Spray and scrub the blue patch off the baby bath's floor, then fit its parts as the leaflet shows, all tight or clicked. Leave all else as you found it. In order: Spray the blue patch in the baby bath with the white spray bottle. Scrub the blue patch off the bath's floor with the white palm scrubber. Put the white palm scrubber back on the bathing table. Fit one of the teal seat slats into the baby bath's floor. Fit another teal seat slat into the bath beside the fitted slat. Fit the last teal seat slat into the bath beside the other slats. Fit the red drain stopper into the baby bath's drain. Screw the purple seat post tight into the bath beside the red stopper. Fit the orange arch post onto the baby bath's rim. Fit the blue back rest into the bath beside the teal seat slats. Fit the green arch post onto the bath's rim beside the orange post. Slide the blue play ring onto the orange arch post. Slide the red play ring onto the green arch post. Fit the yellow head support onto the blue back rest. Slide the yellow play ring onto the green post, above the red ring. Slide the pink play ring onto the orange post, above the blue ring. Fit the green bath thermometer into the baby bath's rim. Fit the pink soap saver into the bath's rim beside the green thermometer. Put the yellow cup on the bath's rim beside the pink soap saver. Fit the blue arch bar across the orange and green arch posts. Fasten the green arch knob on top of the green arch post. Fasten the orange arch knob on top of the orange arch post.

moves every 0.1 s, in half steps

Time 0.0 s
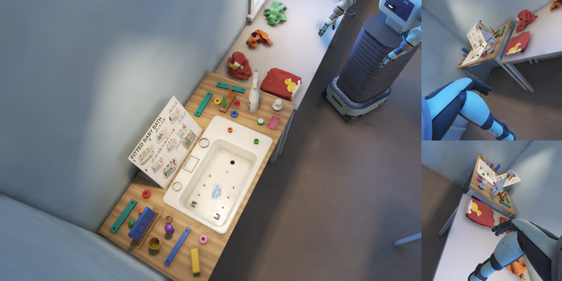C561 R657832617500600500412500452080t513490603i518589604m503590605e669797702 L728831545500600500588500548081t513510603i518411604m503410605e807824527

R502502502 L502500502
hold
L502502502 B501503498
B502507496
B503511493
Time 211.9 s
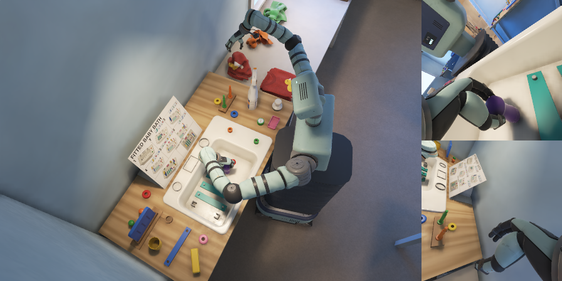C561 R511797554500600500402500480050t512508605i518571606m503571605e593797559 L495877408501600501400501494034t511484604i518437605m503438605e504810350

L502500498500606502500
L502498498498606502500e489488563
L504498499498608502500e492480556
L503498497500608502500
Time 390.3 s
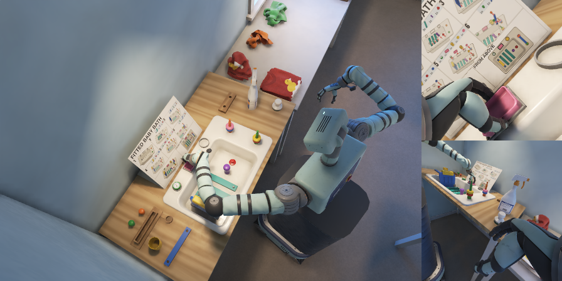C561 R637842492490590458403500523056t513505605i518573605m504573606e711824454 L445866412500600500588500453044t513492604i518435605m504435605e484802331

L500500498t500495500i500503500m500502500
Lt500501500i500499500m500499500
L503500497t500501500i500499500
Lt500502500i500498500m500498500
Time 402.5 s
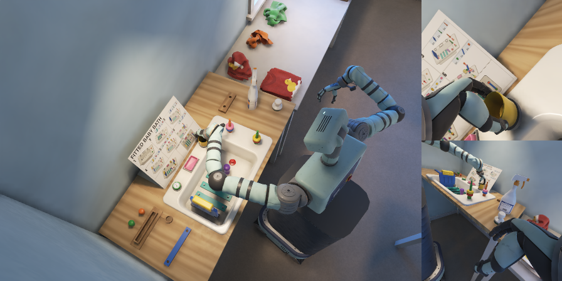C561 R638843492490590458403500523056t513505605i518573605m504573606e711824454 L462858445499600498588500453050t512492605i517430605m503430605e487803360

L500502498e500528498
Le503560497
Le509570498
Le514570503
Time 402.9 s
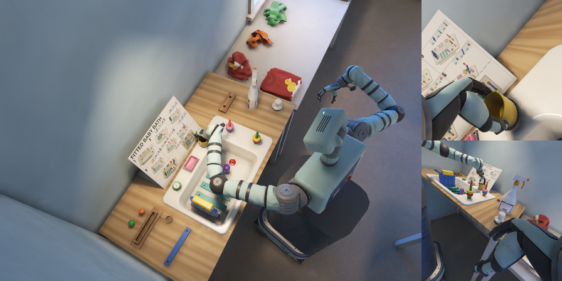C561 R637843492490590458403500523056t513505605i518573605m504573606e711824454 L463858445499600498588500453050t512493605i517430605m503430605e488813359

Le519572508
Le526572512
Le531568517
Le536566522
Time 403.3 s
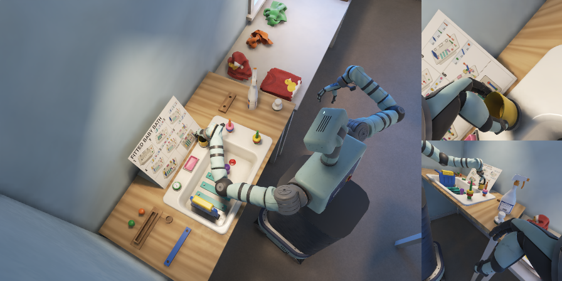C561 R638843492490590458403500523056t513505605i518573605m504573606e711824454 L462858445499600498588500453050t512493605i517430605m503430605e494829361

Le536556524
hold
hold
hold
Lt501493500i500505500m500503500
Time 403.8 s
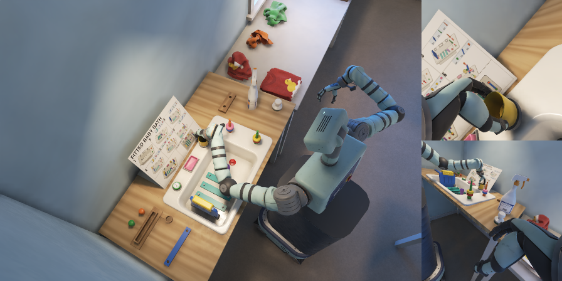C561 R638843492490590458403500523056t513505605i518573605m504573606e711824454 L462858445499600498588500453050t513493605i517430605m503430605e498836364

Lt500501500i500501500m500501500
L500500498i500499500m500499500
Lt500501500i500498500m500498500
Lt500501500i500497500m500497500
Lt500502500i500497500m500497500
Lt500508500i500492500m500491500
L499496496t500508500i500491500m500491500
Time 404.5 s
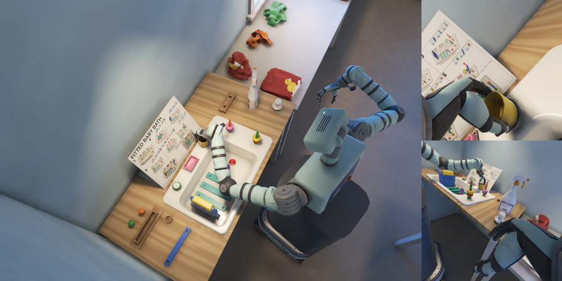C561 R638843492490590458403500523056t513505605i518573605m504573606e711824454 L463858445499600498588500453059t512497605i518425605m503425605e498836364

L499474494
L497450485t500497500i500503500m500504500
L492450451t500490500i500511500m500512500
L483462417502502498500t500489500i500511500m500512500
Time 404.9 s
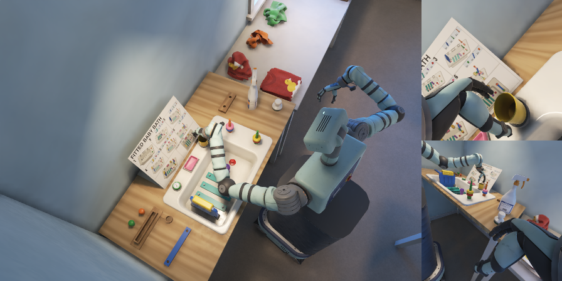C561 R638843493490590458403500523056t513505605i518573605m504573606e711824454 L462849440499600498588500453063t513499605i518424606m503424605e496834361

L479480397t500490500i500509500m500505500
L478494391503500497500t500497500i500504500m500504500
L478500393503500497500t500497500
L478502395502502498500t500499500i500501500m500502500
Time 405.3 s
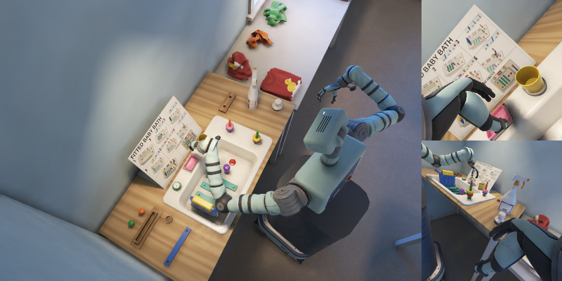C561 R637842492490590458403500523056t513505605i518573605m504573606e711824454 L457846418500600501588501452047t513491605i518432606m503431605e493837341

L478502393502502498500t500494499i500505499m500503499e506508407
L478502391503500497500t500501500i500501500m500501500e511506408
L478504391503500497500t500495500i500504500m500502500e517500412
L478502391503500497500t500501500i500498500m500499500e521496412
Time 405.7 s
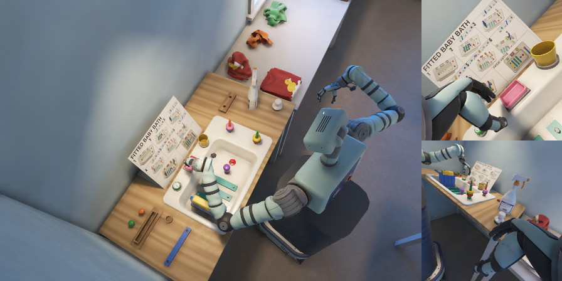C561 R637842492490590458403500523056t513505605i518573605m504573606e711824454 L452846394502600504587501451043t512489605i518434605m503433605e496839320

L478502393503500497500m500499500e525496420
L478502393e530498427
L478502393502500498500e533498433
L479504395502502498500e533500440
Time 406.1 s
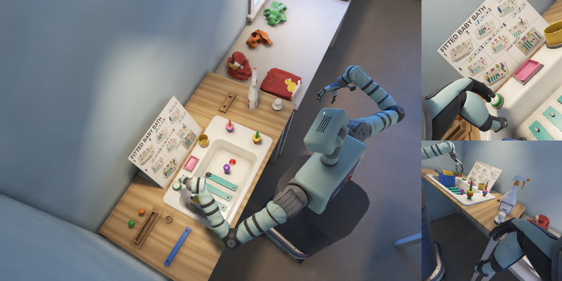C561 R637842492490590458403500523056t513505605i518573605m504573606e711824454 L447846373503600506587500451043t512489604i518433605m503433605e503839303

L479502395502502498500e532500447
L479502395502500498500e530500457
L479502395502500498500e528500463
L479502395502500498500e525498469
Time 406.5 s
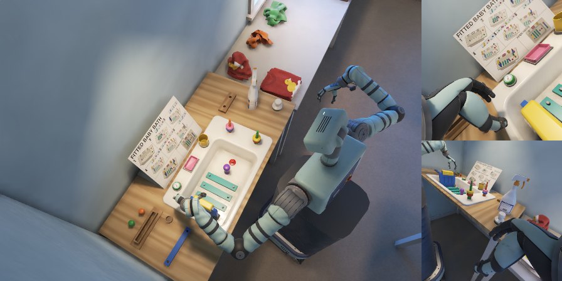C561 R637842492490590458403500523056t513505605i518573605m504573606e711824454 L442846350505599509586501450044t512489604i518433605m503433605e510840292

L478502395500500498500e520496476
L478504395501500496500e514494481
L479514395503500497500
L479526397502500498500
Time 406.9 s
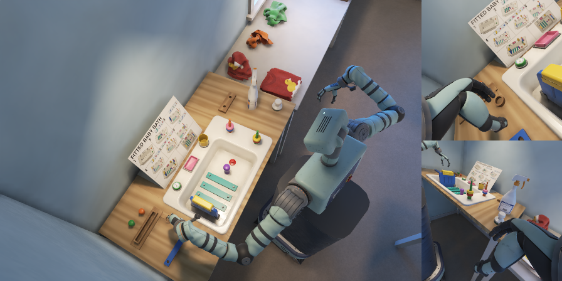C561 R637842492490590458403500523056t513505605i518573605m504573606e710824454 L437847327507599512586500449044t512489604i518433605m503433605e514839287

L480542404502500498500
L482556412
L486560430500500498500
L492556451500500498500
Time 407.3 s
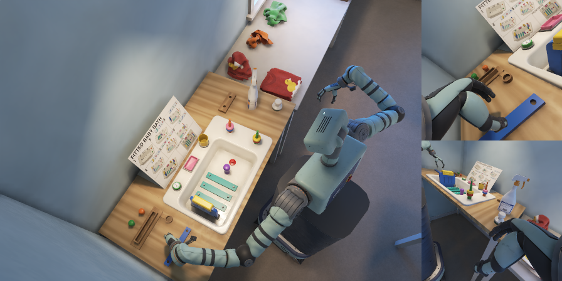C561 R637842492490590458403500523056t513505605i518573605m504573606e710824454 L433857304508599515586501449044t512489604i518433605m503433605e516840287

L497536475
hold
L502502500500500500500
hold
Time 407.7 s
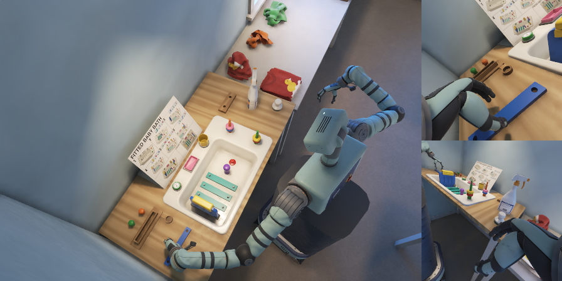C561 R637842492490590458403500523056t513505605i518573605m504573606e710824454 L432862301508598515586500449044t512489604i518433605m503433605e516841287

hold
L500502500
hold
L502512498e499508506
L507532497e504518509
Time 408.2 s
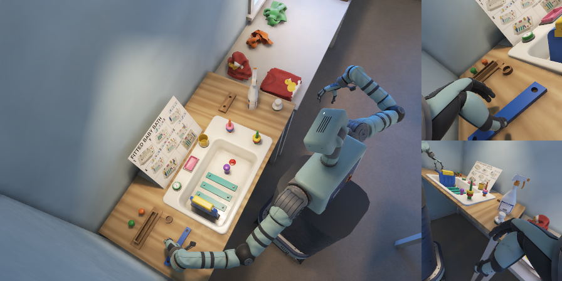C561 R637842492490590458403500523056t513505605i518573605m504573606e710824454 L432863301509598515586500449044t512489604i518433605m503433605e516842288

L507542497498500500500t500495500i500505500m500505500
L504540499
L502532498t500495500i500505500
Lt500496500i500505500m500505500
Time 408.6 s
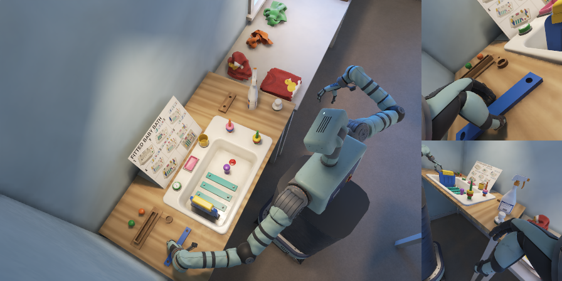C561 R637842492490590458403500523056t513505605i518573605m504573606e710824454 L433871301509599514586500449035t513485604i518437605m503437605e517846290

L502504500t500496500i500504500m500505500
Lt500496500i500504500
Lt500496500i500504500m500505500
Lt500496500i500504500m500505500
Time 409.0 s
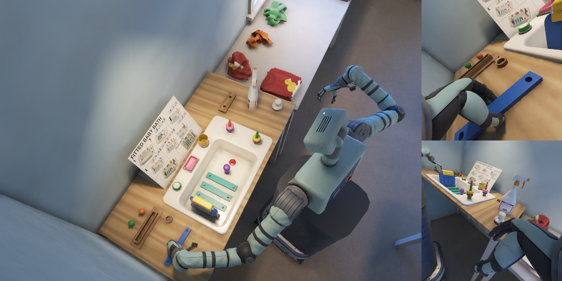C561 R637842492490590458403500523056t513505605i518573605m504573606e710824454 L433871301509599514586500449027t513481605i518442605m503442605e517846290

Lt500501500i500505500m500500501
Lt500496499i500502500m500500499
Lt501489498i500505499m500502499
Lt502482495i500508497m500505498
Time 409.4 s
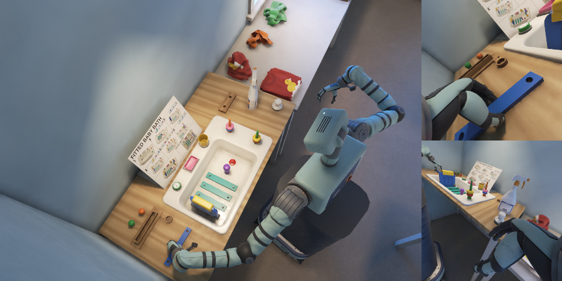C561 R637842492490590458403500523056t513505605i518573605m504573606e710824454 L433871301509599514586500449026t513481605i518444606m503443605e517846290

hold
Lt501483495i500510497m500507498
Lt501484496i499511497
L502500500
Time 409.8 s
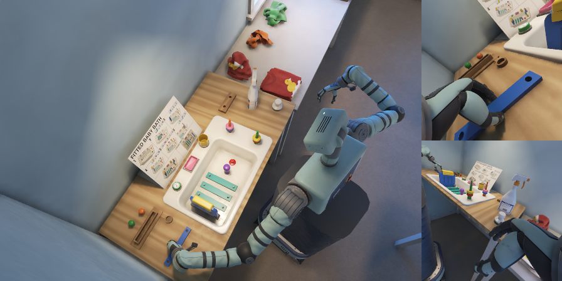C561 R637842492490590458403500523056t513505605i518573605m504573606e710824454 L433871301509599514586500449023t513479604i518443605m503443605e517846290

hold
L502502500
hold
hold
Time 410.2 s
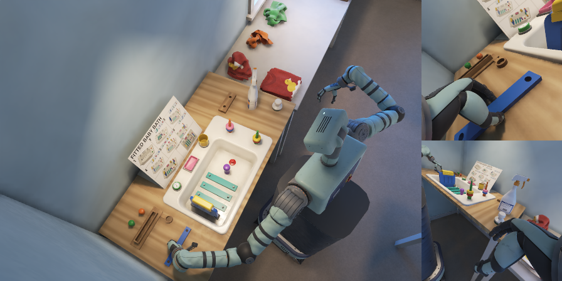C561 R637842492490590458403500523056t513505605i518573605m504573606e710824454 L433871301509599514586500449023t513479604i517444605m503444605e518846290

L505472503500504500500
L510444512500508500500
L520428529500516500500
L532418544502526498500
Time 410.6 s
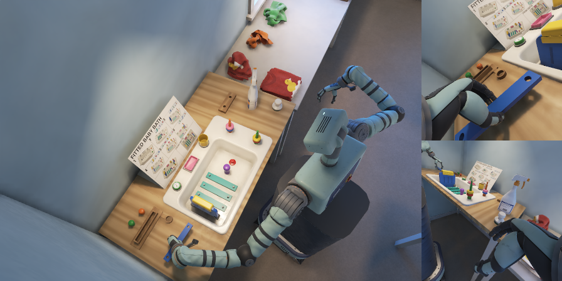C561 R637842492490590458403500523056t513505605i518573605m504573606e710824454 L436859306510599513581500441023t513479604i517444605m503444605e517842287

L537414549502532498500e489462483
L538414553502534500500
L539414555500534500500
L543420558500534498500
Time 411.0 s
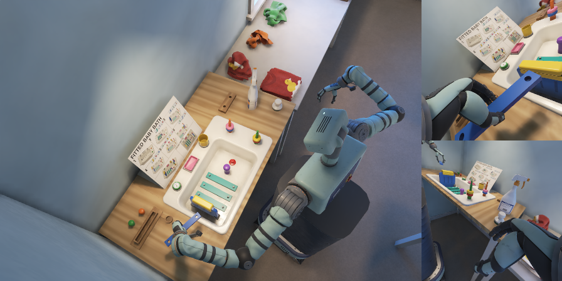C561 R637842492490590458403500523056t513505605i518573605m504573606e710824454 L444840318513599510563499422023t513479604i517444605m503444605e515833283

L547430565502536498500
L552440573502538500500e484462499
L557456580502536500500e483472504
L560470584502536498500e484478507
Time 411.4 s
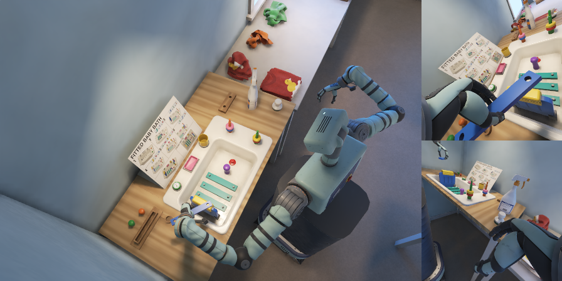C561 R637842492490590458403500523056t513505605i518573605m504573606e710824454 L456828335515599506540499408023t513479604i517444605m503444605e512825282

L561486587502536498500e483488511
L563496587502534498500e482494517
L563506587502534498500t500483495m501505498e479500522
L563510589502534498500e475504529
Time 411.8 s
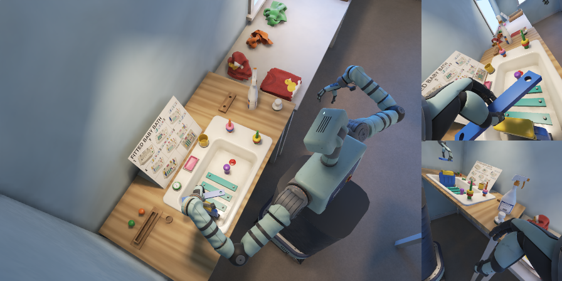C561 R637843492490590458403500523056t513505605i518573605m504573606e710824454 L470828354517599501514499401023t513479604i517444605m503443605e508823286

L563518587502532498500
L561522587502532500500
L560528584504534501500e471518549
L558530582504532499500e472526555
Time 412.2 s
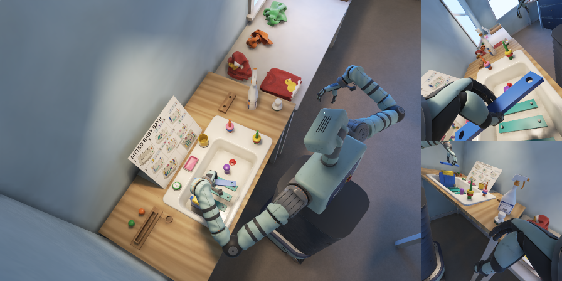C561 R637842492490590458403500523056t513505605i518573605m504573606e710824454 L483833373517599497489499401023t512479604i517444605m504443605e502826294

L549526568502526498500e477522552
L537520549502520500500
L521512527
hold
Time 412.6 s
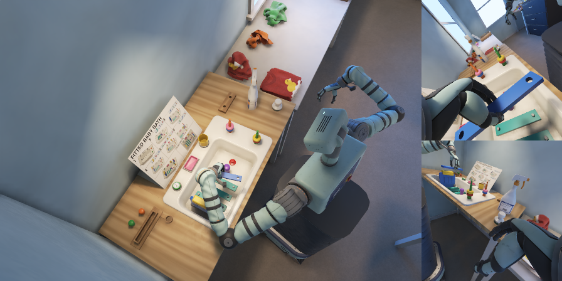C561 R637843492490590458403500523056t513505605i518573605m504573606e711824454 L490836382516599496477500403023t512479604i517444605m504443605e498829303

hold
hold
hold
hold
B503503500
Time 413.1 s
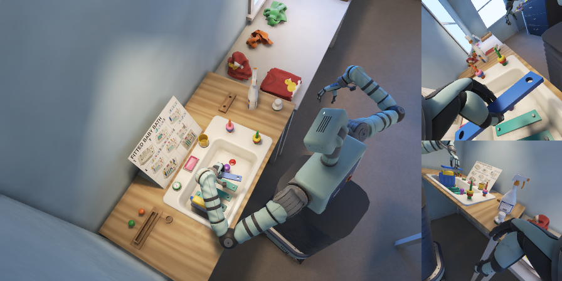C561 R637842492490590458403500523056t513505605i518573605m504573606e711824454 L490836382516599496477500403023t512479604i517444605m504443605e498830303

B512510500
B523520500
B533529500
Lt502484495m500506498 B538533500
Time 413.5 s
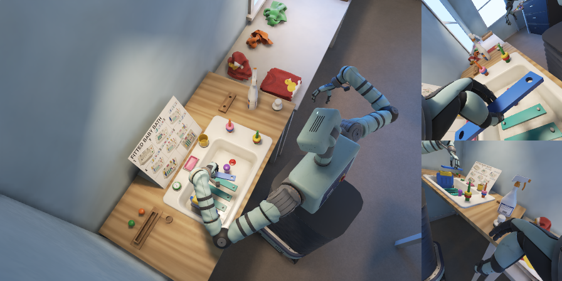C561 R626843492489590458403499523056t513505605i518573605m504573606e698824455 L479836382516599497477500403023t512479604i517444605m504443605e486830303

L490506500500502498500 B539533500
B535530499
B526523499
B514512500
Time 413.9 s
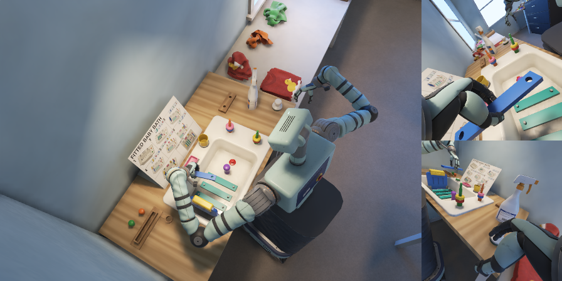C561 R605842493490590458403500523056t513505605i518573605m504573606e679824455 L457837384517598496476501403023t512479604i517444605m504443605e466830304

hold
hold
hold
hold
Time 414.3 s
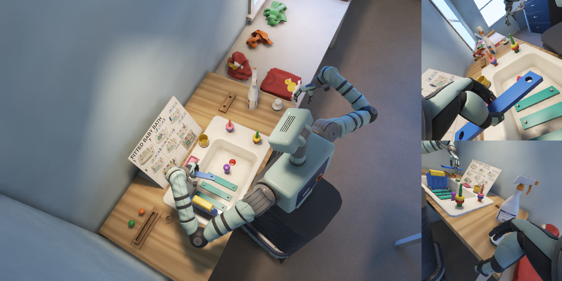C561 R605842493489590458403499523056t513505605i518573605m504573606e677824455 L457836383516599497476500403023t512479604i517444605m504443605e465830304

hold
hold
hold
hold
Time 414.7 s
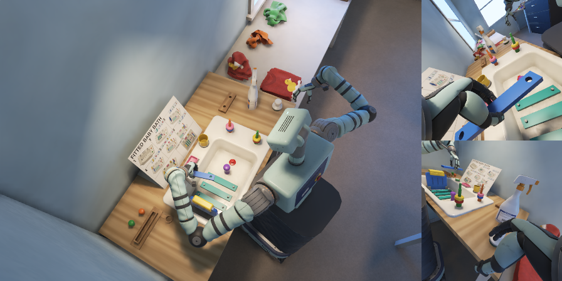C561 R604842494490590458403500523056t513505605i518573605m504573606e677824455 L456836384517599496476500403023t512479604i517444605m504443605e464830305

hold
hold
L510478510500502500500
L522454523500504500500
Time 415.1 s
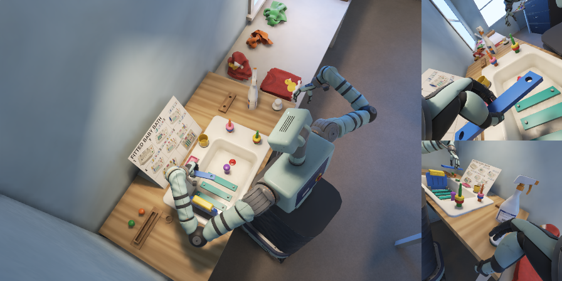C561 R604842493490590458403500523056t513505605i518573605m504573606e677824455 L457834385516599496476500403023t512479604i517444605m504443605e463828305

L538442541500506500500
L551442556500508500500e465460556
L563458567500508500500e468474573
L570476574500506500500e473486580
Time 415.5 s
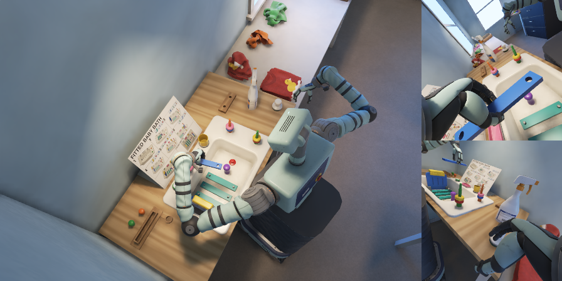C561 R604842493490590458403500523056t513505605i518573605m504573606e677823455 L466823395516599495471499404023t512479604i517444605m504443605e456820317

L572490577502506498500e479496590
L571498579502508498500t503484496e484502593
L573502579502508498500e492502596
L573502577502506498500e499502600
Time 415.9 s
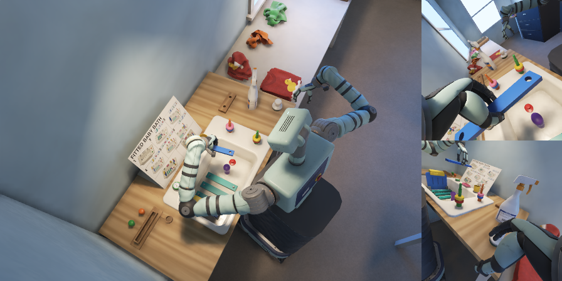C561 R604843494490590458403500523056t513505605i518573605m504573606e677824455 L481821412516599493466499406023t513479604i517444605m504443605e453819337

L573502577502506500500e505502601
L573502579502508500500e513500603
L573500579502508498500e521498601
L573500577502506498500e528498598
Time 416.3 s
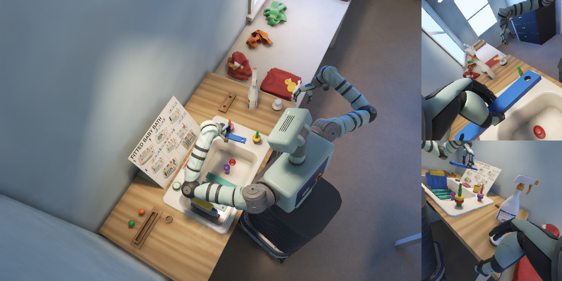C561 R604843494490590458403500523056t513505605i518573605m504573606e677824455 L499821432515598492460499408023t514479604i517444605m504443605e456818359

L572504577502506498500e535498595
L572508577502508498500t500484496i500511497e542500591
L568522572502508500500e548510580
L563538567502506500500e551522568
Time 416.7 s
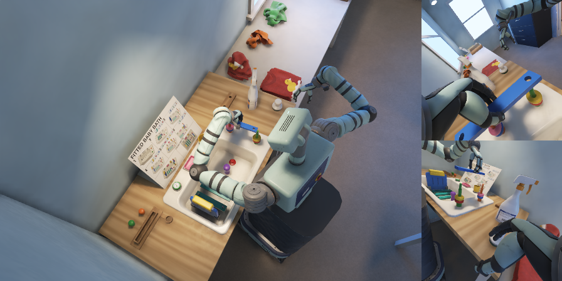C561 R604843494490590458403500523056t513505605i518573605m504573606e677823455 L515823450515598491455499411023t513479604i517444605m504443605e464818379

L549544549502504498500
L532542531502504498500
L516526514
hold
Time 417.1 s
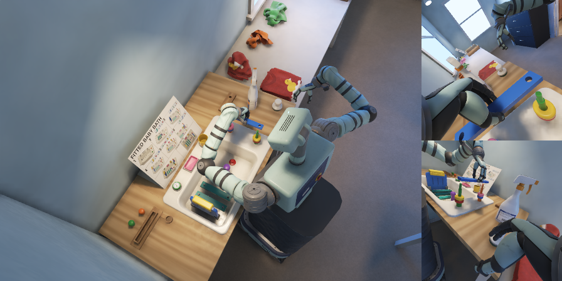C561 R604843494490590458403500523056t513505605i518573605m504573606e677824455 L522831458515598491453499412023t513479604i518444605m504443605e471823386

L500502498502500500500
hold
hold
hold
L499502496
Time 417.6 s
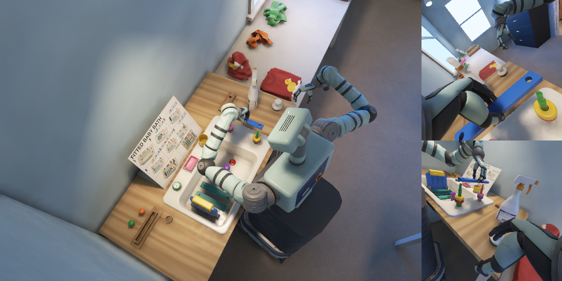C561 R604843494490590458403500523056t513505605i518573605m504573606e677824455 L522831458515598491453500412023t513479604i518444605m504443605e471824386

L499502494
hold
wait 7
L499502496
L496504491
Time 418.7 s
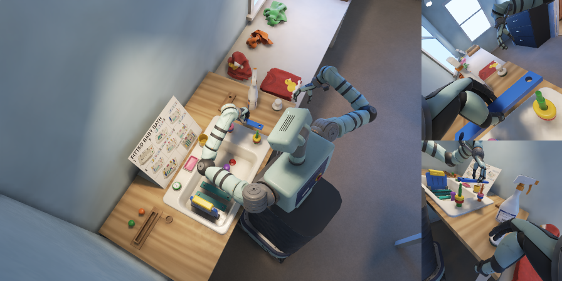C561 R604843494490590458403500523056t513505605i518573605m504573606e677824455 L522831458515598491453500412023t513479604i518444605m504443605e471824386

L494506489
L494506489502500502500
L496506489
L496506489
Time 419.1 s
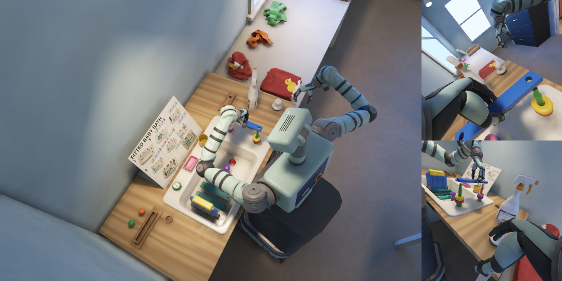C561 R604843494490590458403500523056t513505605i518573605m504573606e677824455 L521832456514599492453500412023t513479604i518444605m504443605e470825384

L496506491
L494506491
L496506491500500502500
L499506494
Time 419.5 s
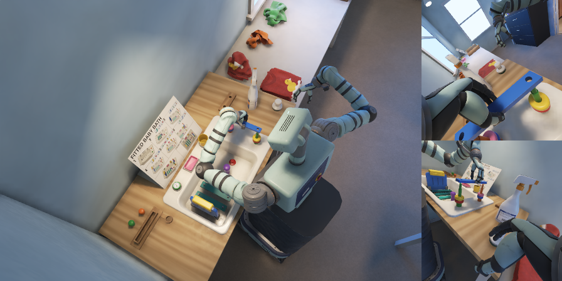C561 R604843494490590458403500523056t513505605i518573605m504573606e677824455 L520834454514599492453499412023t513479604i518444605m504443605e469826382

L501508496
L500510498
L500510498
L499512496
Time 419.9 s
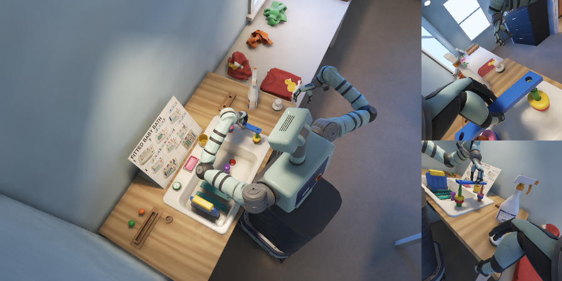C561 R604843494490590458403500523056t513505605i518573605m504573606e677824455 L520835454513599492453499412023t513479604i518444605m504443605e469827382

L499512496
L500512498
L500512498
L501510496
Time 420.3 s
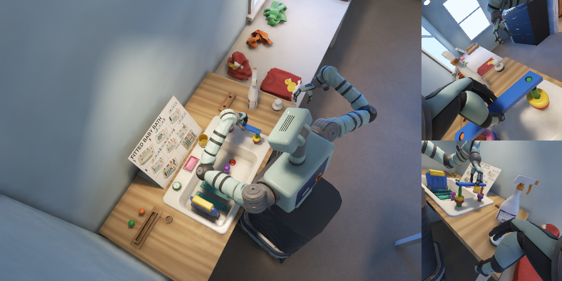C561 R604843494490590458403500523056t513505605i518573605m504573606e677824455 L520838454513599492453499412023t513479604i518444605m504443605e470829381

L501510496
L500512498
L498512498
L499510496
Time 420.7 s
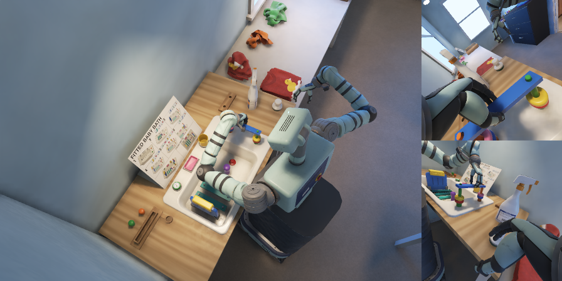C561 R604843494490590458403500523056t513505605i518573605m504573606e677824455 L520840454513599492453499412023t513479604i518444605m504443605e470830381

L501510496e506512499
L500512498
L500510498
hold
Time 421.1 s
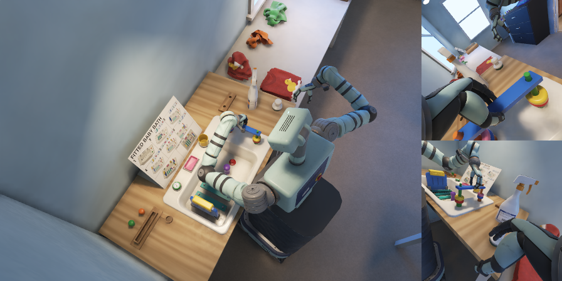C561 R604843494490590458403500523056t513505605i518573605m504573606e677824455 L520842454513599492453499412023t513479604i518444605m504443605e471833380

hold
Lt500491498i500505498m500503499
L500500498t501500500i500501500m500501500
Lt500501500i500499500m500499500
Lt500501500i500498500m500498500
Lt500501500i500498500m500497500
Lt500502500i500497500m500497500
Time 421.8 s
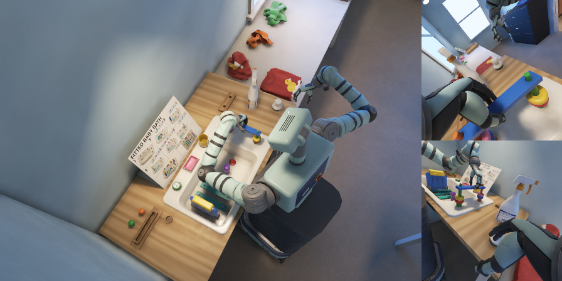C561 R604843494490590458403500523056t513505605i518573605m504573606e677824455 L520842454513599492453499412028t513482605i518441605m503441605e471832380

Lt500508500i500492500m500492500
L499498496t500502500i500497500m500498500
L494476491502498500500t500506500i500493500m500494500
L485454484502494500500t500503500i500496500m500496500
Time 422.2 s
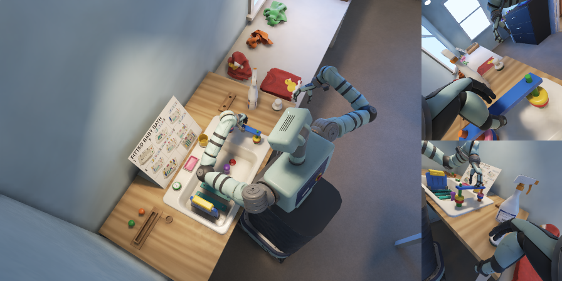C561 R604843494490590458403500523056t513505605i518573605m504573606e677824455 L519838453513599493454500411039t513487605i518435605m503435605e470831380

L461460463500486500500
L435478439500478500500
L421490428502474502500e456494419
L419496427500472502500e464498412
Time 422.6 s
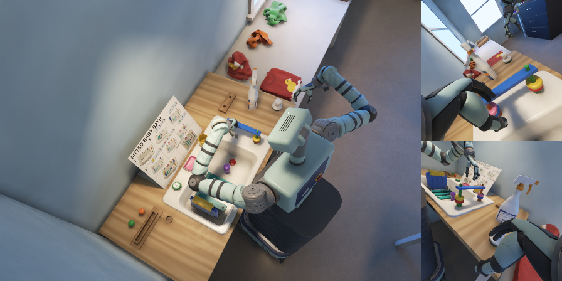C561 R604843494490590458403500523056t513505605i518573605m504573606e677824455 L507833443513599496467500406044t513489605i518433605m503432605e461827367

L421498428500472502500e468494409
L421498428500472502500e473490406
L419500427500472502500e480488404
L417498427499472504500e486486401
